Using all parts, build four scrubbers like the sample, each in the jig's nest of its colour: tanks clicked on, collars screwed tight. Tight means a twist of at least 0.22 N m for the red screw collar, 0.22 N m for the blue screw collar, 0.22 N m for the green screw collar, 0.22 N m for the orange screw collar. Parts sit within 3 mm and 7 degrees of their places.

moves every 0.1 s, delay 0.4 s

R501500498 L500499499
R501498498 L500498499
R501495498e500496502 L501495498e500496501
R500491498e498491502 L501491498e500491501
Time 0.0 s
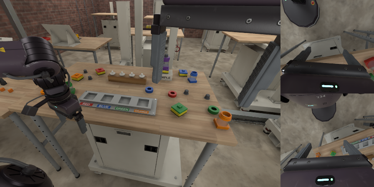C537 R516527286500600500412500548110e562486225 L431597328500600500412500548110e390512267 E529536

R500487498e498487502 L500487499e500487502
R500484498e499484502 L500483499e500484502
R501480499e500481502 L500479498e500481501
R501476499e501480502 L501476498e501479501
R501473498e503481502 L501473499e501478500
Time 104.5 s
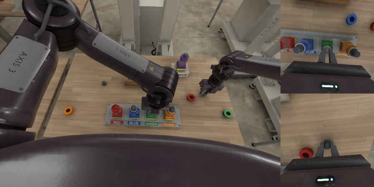C563 R593671339500600500600500496021e608554282 L511645304500599517600500496010e450540311 E502562

L499485499
L498491500
L499495499
L499498499
hold
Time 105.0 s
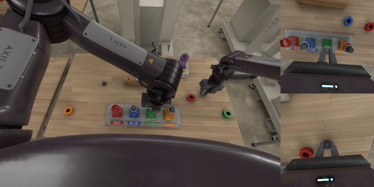C563 R593671339500600500600500496021e608554283 L511635304500599517600500496010e448533311 E502562

hold
L499507499501500500500
L499515499502500500500
L499521499
L499523499501500499500
L499519499
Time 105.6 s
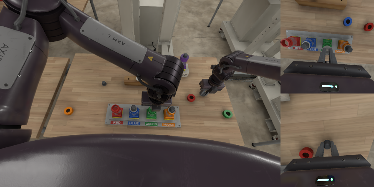C563 R593671339500600500600500496021e608554282 L511634304500599517600500496010e448533311 E502562

L498514498
L498509498
L499506498
hold
hold
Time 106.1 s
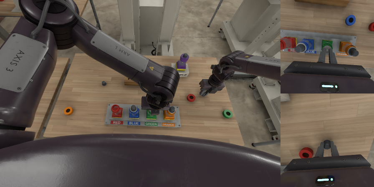C563 R593671339500600500600500496021e608554282 L511645304501598519600500496010e450540311 E502562

hold
L498500498
L498493498
L499485498
L499480498
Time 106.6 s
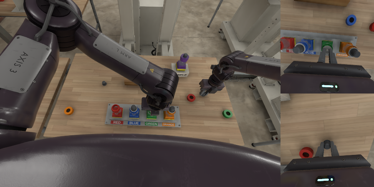C563 R593672339500600500600500496021e608555283 L511646305501598520600500496010e451540312 E502562

L498479498
L498480499
L499485499
L500490500
hold
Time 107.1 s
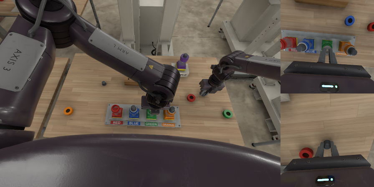C563 R593671339500600500600500496021e608554282 L511639304501598519600500496010e448536311 E502562

hold
hold
L499506498
L499514498501500500500e507506500
L499521499
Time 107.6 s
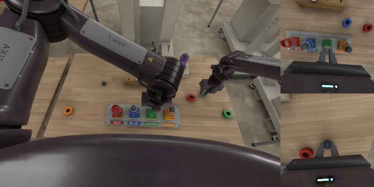C563 R593671339500600500600500496021e608554282 L511634304501598519600500496010e448533311 E502562

L500523499
L499519499
L499513499
L498508499
L499505498
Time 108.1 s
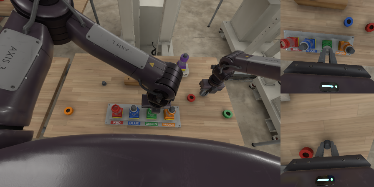C563 R593671339500600500600500496021e608554283 L511641304501598519600500496010e450538311 E502562

hold
hold
hold
L498498499
L498492498
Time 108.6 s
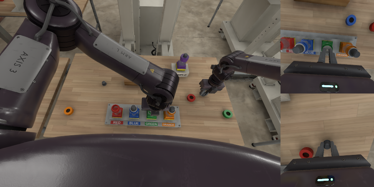C563 R593671339500600500600500496021e608554283 L511646305501598520600500496010e451540312 E502562

L499484498
L499479498
L499479499
L498481499
L499485499
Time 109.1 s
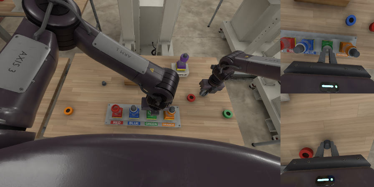C563 R593671339500600500600500496021e608554282 L511643304501598519600500496010e450538311 E502562

L499490499
L499495499
hold
hold
hold
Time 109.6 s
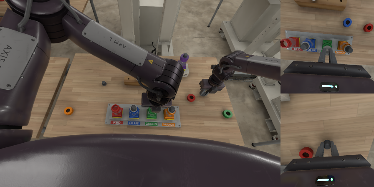C563 R593671339500600500600500496021e608554283 L511634304501598520600500496010e448533311 E502562

L498507499501500500500
L498515499502500500500
L498521499
L499523499e506512501
L499520499e506509500
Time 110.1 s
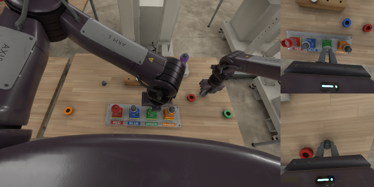C563 R593671339500600500600500496021e608554283 L511634304501598520600500496010e448534311 E502562

L498515499
L498509499
L499505499
L499505498
hold
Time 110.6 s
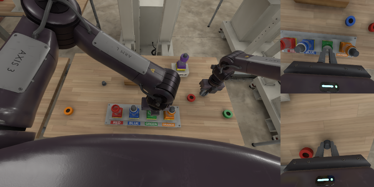C563 R593671339500600500600500496021e608554282 L511645304500598521600500496010e451539311 E502562

hold
L499504499
L499502498
L498501498
L498501498500500500518
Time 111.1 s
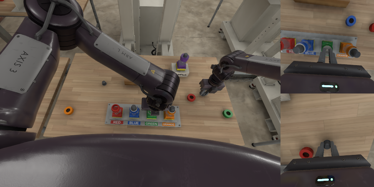C563 R593671339500600500600500496021e608554283 L511645305501598522600500496010e452539312 E502562

L499500498
hold
hold
hold
hold
L499499499
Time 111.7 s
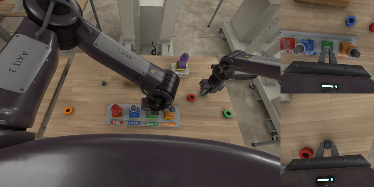C563 R593671339500600500600500496021e608554282 L511645305501598522600500496010e452539311 E502562

L498492500
R498498499 L497484503499500500500
R497491498 L494482513498500500500
R493483497 L491486523497500500500
R484477493 L488495535496500500500
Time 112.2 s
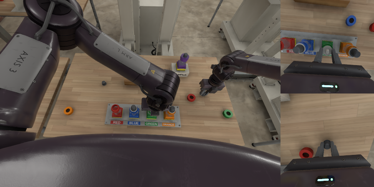C563 R593671339500600500600500496021e608554282 L511645304500598521600500496028e451538311 E502562

R473475488 L485504544496500500500
R464476484e502489498 L483509548495500500500
R458479481e498489503 L483510549495500500500
R455480480e496493505 L484509549495500500500
R454480480e495495507 L484509548495500500500
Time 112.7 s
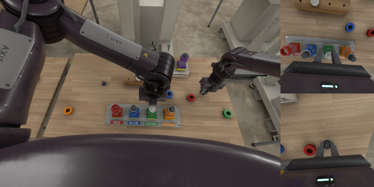C563 R589663337500600500600500496021e610550280 L507639318500599516600501496028e441535312 E502562

R454481479 L485509545495500500500
R454480480 L486507541496500500500
R454480480 L488506533497500500500
R454480480 L491504526498500499500
R454480479 L493503517
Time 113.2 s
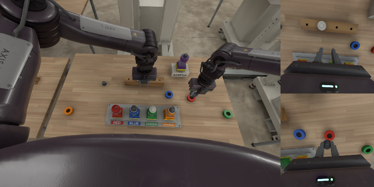C563 R566653327500600500600500496021e610546281 L499645345500600506600501496028e441540312 E502562

R454481479e477493521 L495501509500500500500
R453483480e470492524 L497500503
R453485480e467489524
R456490481e465489522
R461494483e465494519
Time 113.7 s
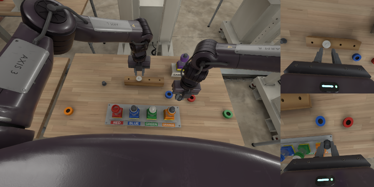C563 R541642317500600500600500496021e601543290 L494648360500600500600500496028e446544312 E502562

R468497485
R475499488
R483499492
R490499495
R495499497
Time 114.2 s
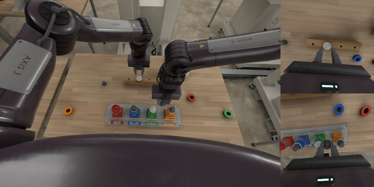C563 R518637307500600500600500496021e584539301 L494648361500600500600500496028e447544312 E502562

hold
hold
hold
hold
R500504498 L499507498
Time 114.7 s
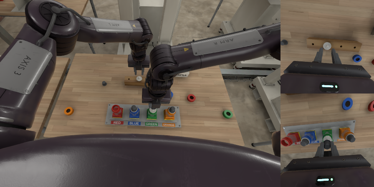C563 R511636304500600500600500496021e579540303 L494649361500600501600500496028e447544312 E502562

R500509498 L499514497
R500510499 L499519497
R501508499 L499520498
R500506498 L499516498
R500505498 L499509498500500500471
R499504499 L499503498
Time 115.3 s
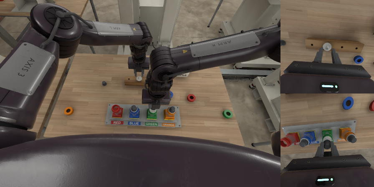C563 R512640304500600500600500496021e579542303 L494655360500600500600500496028e448548312 E502562

R499503499
hold
hold
hold
hold
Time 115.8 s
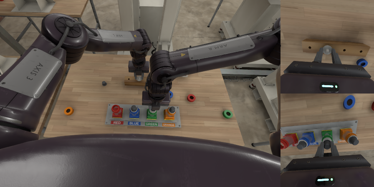C563 R512643304500600500600500496021e578544303 L494659360500600500600500496017e449551312 E502562

hold
R500503498 L499491498
R500506498 L499481498
R499506499 L499471499
R499504499500500500517 L498465497
R499502499 L495464492
L491469484
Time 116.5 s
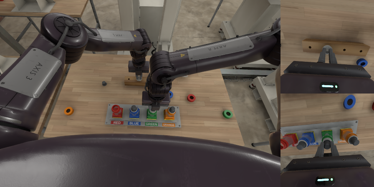C563 R512644304500600500600500496021e578545303 L494657360500600500600500496010e448549312 E502562

L486477473
L480485464
L476490458
L476491456
L475492455
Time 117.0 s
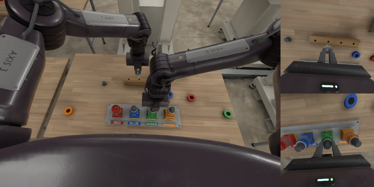C563 R512646304500600499600500496038e578546303 L491640356500600501600500496010e436537312 E502562

L476492455e469493489
L476493455e470492487
R501498499 L477493456
R501490499 L479494460
R501482500e500486499 L481496465
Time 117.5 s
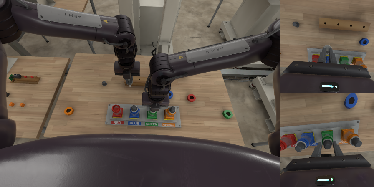C563 R512645304500600499600500496038e578546304 L479634333500600501600500496010e415532307 E502562

R503477502500498500500e504483497 L484499471
R506477506500495500500 L488501477
R513487513500491500500 L493502484
R519499520500486500526 L497501491
R523511524500483500500 L499501496
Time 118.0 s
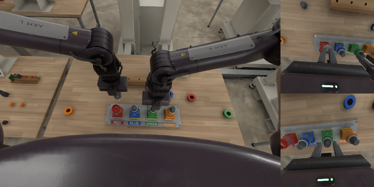C563 R512638305500600500600500497038e580540303 L467631311500600501600500496010e401529300 E502562

R523517526500482500500
R523522526500482500500
R523525526501482500500
R523527525501482500500
R523527525501482500500e498505502
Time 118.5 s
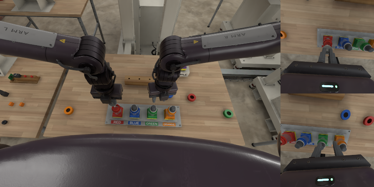C563 R522639316500600499597500524052e586538300 L464631307500600500600500496010e398530298 E502562

R522525524501483500500e495506503
R519521522501484500500
R515518516500487500500
R512513513500491500500
R508508508501494500500 L500499498
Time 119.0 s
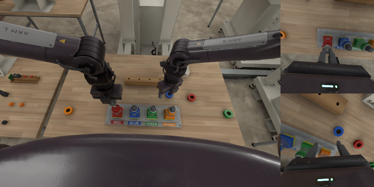C563 R533653330500600500586500552064e587543300 L464632307500600500600500496010e399530298 E502562

R504505504501496500500
R502502501
hold
hold
hold
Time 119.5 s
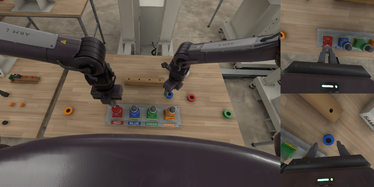C563 R540661338500600500574500567064e586546300 L464632306500600500600500496010e399530298 E502562

hold
L501500499
hold
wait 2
R501506498 L501506498
R501514498 L501513497
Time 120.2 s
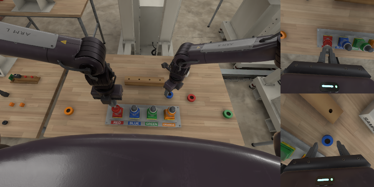C563 R540661338500600500574499568064e586546300 L464632306500600500600500496010e399530298 E502562

R501520498 L500520497
R501521498 L500524498
R501515499e498518500 L500521499
R500508498500500501468e502515498 L500514499
R501503498 L500509499
L501505498
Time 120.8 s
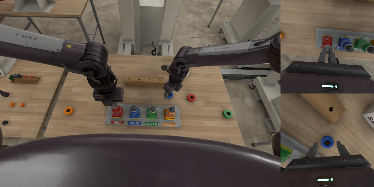C563 R540668338500600500574500568064e584551301 L465639306500600500600500496010e401535301 E502562

L500502498
hold
R499500499
hold
hold
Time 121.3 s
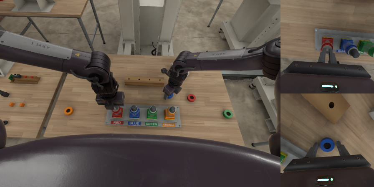C563 R541672338500600500574500568046e585554300 L465645306500600501600500496010e401538302 E502562

hold
L500501499500500500518
hold
hold
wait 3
L500494499
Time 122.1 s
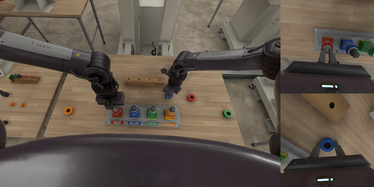C563 R540672338500600500574500568046e585554301 L465645306500600500600500496010e401538302 E502562

L500486499
R499495498500499500500 L498481502e497487496
R497487497 L495481507
R491477494500496500500 L490488517
R482470488500492499500 L485501528
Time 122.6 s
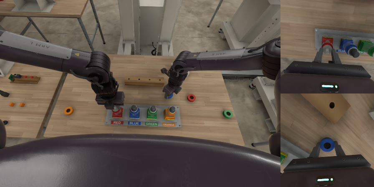C563 R540672338500600500574500568046e585554300 L465643306500600501600500496028e401537301 E502562

R474467483500489499500 L481513535500500500509
R468466480500487500500 L478519539
R466466479500485500500 L478520541
R466466477499485500500 L478520541e507509506
R465467477499485500500 L479520540
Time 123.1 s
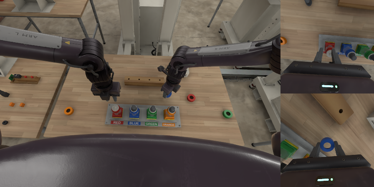C563 R533659333500600501566500576046e585547301 L458641318500600500600500496028e397535298 E502562

R465469477500485500500 L479519540e508518507
R464475476500484500500 L480519538e510519508
R462482474499483500500 L482517534e513515509
R462489475500483500500 L485514529
R464495476500484500500 L489511523
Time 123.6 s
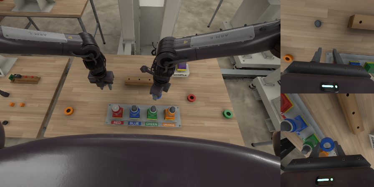C563 R514641321500600501541500591046e577537303 L446652341500600500600500496037e400541300 E502562

R469499479500487500500 L492507517
R475501483500490501500 L496504510
R483502488500492501500e481499501 L499501505
R490501492500495500500e488499501 L500500500
R496500495500497500500e494502501
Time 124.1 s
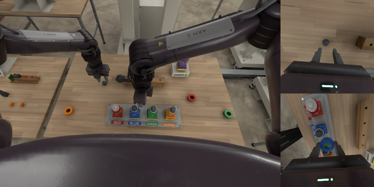C563 R493636308500600500511500599046e560534307 L438660357500600500600500496037e406547304 E502562

R499500497e497500500
Re499500500 L501499499
hold
hold
hold
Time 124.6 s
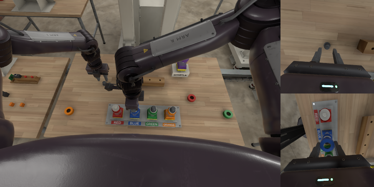C563 R488637305500600500504500600046e554535307 L438661358500600500600500496037e407548305 E502562

hold
hold
hold
R503500499 L501499498
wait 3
R501505498 L501506499
R501511498 L500513499
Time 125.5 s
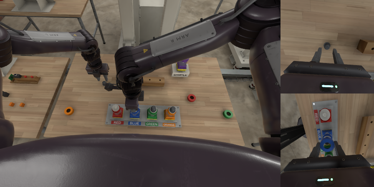C563 R489637305500600500504500600046e555535307 L438661358500600500600500496037e407548304 E502562

R501514499 L500519498e507518503
R501514500 L501520499500500500500e507522502
R501513499 L501515499
R501511498 L501508499500500500462
R501509498 L501503499
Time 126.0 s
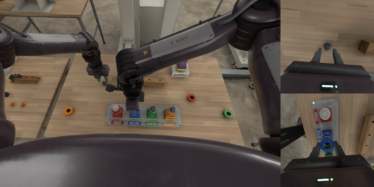C563 R489640305500600500504500600046e554537308 L438665358500600500600500496037e408552305 E502562

R501506499
hold
R501502499 L500499498
hold
hold
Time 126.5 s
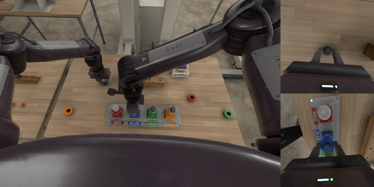C563 R489647305500600500504500600046e553540308 L438671358500600500600500496037e409556305 E502562

hold
hold
R501502499500516500500
R501502498500532500500
R501502498500542500500
R501502498500548500500
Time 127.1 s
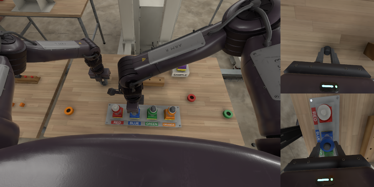C563 R489647306500600500504500600046e552541308 L438671358500600500600500496021e409556305 E502562

R501502499500551500500
R501502499500551500500
R501502499500551500500e501509500
R501502499500551500500e499501500
R501502499500550500500
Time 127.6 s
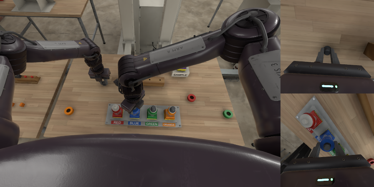C563 R488647305500600500579500561046e556548308 L438671358500600500600500496021e409556305 E502562

R501502499500550500500e498501500
R501502499500551500500e498501500
R501502499500551500500e498499500
R501502499500551500500e500502500
R501502499500551500500e500502500
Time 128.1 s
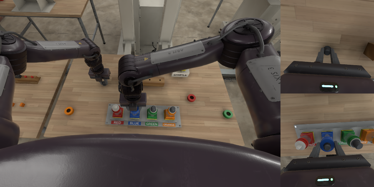C563 R488647305500600500598500481046e556550308 L438671358500600500600500496021e409556305 E502562

R502502499500551500500e500502500 L501499499
R502502499500551500500e499502500
R502502499500551500500e499501500
R502502499500551500500
R502502499499550500500e500501500
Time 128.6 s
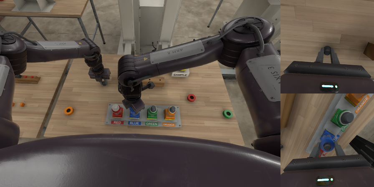C563 R488647306500600500541500409046e556550308 L438671358500600500600500496021e409556305 E502562

R502502499499550500500e499501500
R502502498500550500500
R502502498500549500500e500505500
R502502498500539500500e500498500
R502502498500527500500
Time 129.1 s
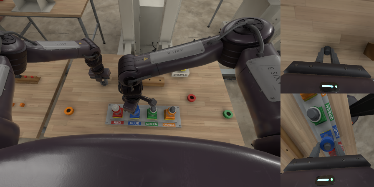C563 R488647306500600500442500418046e556551308 L438671358500600500600500496021e409556305 E502562

R502502499499515500500
hold
R501502498
R501502498500500500500
R501502498500500500515
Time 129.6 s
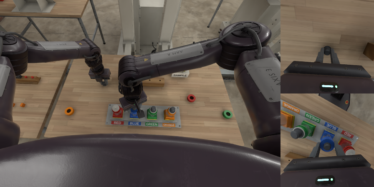C563 R489648306500600500409500458046e557553308 L438672358500600500600500496021e410556305 E502562

hold
hold
hold
hold
hold
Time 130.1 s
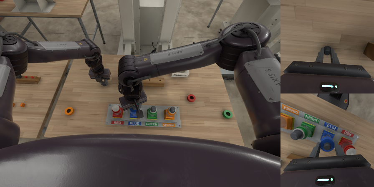C563 R489648306500600500409500459055e557553308 L438672358500600500600500496021e409556305 E502562

R502499499500497500500
R502499499500484500500e497492501
R501499499500470500500
R500499498500458500500
R501499498500452500500
R501499499500450501500e495484500
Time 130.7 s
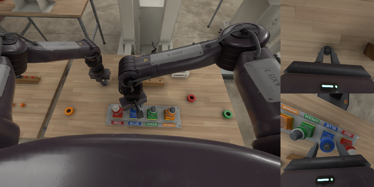C563 R489648305500600500414500450061e556551308 L438671358500600500600500496021e409556305 E502562

R501499499500450501500
R502499499500450500500
R501499498500449500500e492484499
R501499499500449500500
R501499499500449500500
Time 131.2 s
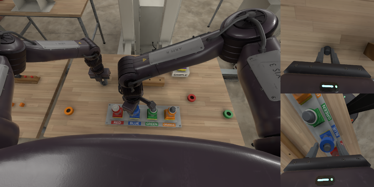C563 R489648305500600500475500403061e554544308 L438671358500600500600500496021e409556305 E502562

R501499498500450500500e490483497
R501499499500450500500
R501499499500449500500
R501499499500449501500e489484495
R501499499500450501500
